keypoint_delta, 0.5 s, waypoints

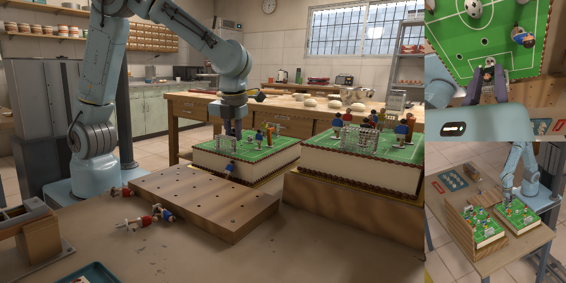R 69 179 715, 11 98 14, 76 0 -65, 21. Base. Camera 286, 0 27 96, 100 -1 0

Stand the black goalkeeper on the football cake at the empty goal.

R502502500489500505508500489 B500500500
